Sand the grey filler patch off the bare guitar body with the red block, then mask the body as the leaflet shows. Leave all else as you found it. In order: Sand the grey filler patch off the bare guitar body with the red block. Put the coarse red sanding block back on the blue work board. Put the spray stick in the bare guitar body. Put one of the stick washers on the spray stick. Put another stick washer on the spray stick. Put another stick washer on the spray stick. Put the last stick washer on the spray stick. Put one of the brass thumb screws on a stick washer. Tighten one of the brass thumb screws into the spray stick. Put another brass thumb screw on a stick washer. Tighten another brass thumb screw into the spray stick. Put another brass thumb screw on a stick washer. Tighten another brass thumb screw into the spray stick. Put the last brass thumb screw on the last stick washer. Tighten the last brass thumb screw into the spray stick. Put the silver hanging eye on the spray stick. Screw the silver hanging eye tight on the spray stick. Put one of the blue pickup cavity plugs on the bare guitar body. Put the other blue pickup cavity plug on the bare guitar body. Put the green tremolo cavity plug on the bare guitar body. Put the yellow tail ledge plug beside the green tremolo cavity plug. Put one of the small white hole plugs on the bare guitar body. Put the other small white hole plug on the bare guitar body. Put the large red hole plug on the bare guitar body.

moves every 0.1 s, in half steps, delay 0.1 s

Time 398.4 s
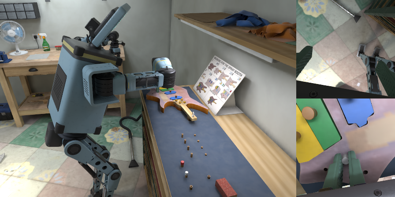C527 R515665590500600500510500400011e524606515 L431633665501600500550500413110e356594667

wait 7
R498502500
hold
hold
R500478496500500500504
R504458486
R516458452
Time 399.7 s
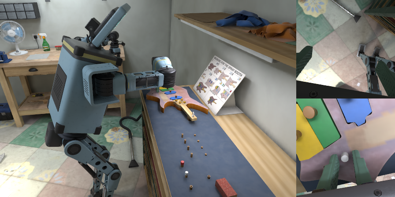C527 R515663590500600500510500400024e524605514 L431633665501600500550500413110e356594667

R525474414
R531488396e531492396
R529496392500498500500e525492392
R527500392e517496390
R527500394
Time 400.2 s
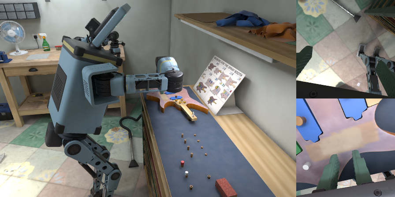C527 R521657565500600501511501401024e530602493 L431633665501600500550500413110e356594667

R527500394
R525502392
R523500392
R523500392498498500500e477494394
R521502392e469492396
